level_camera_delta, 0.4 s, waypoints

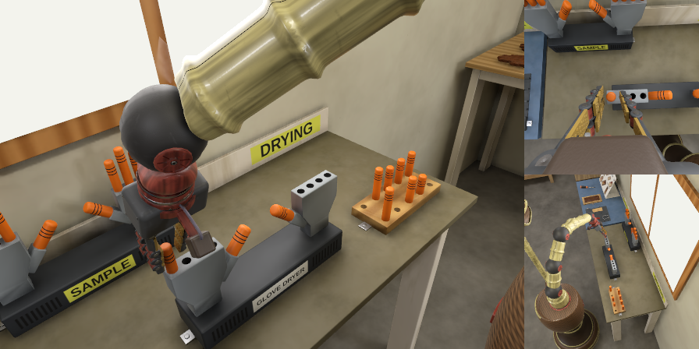R -178 415 406, -27 91 32, 77 0 64, 33. Base. Camera 651, -4 57 82, 100 8 0

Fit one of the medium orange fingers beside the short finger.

R514468499499498498500 B500500500
